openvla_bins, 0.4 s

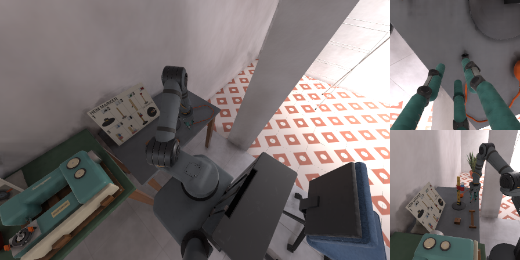R -44 -38 1021, 7 42 90, -91 -35 24, 38. Camera 878, 0 -57 -82

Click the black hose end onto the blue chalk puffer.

130 122 132 135 132 127 75
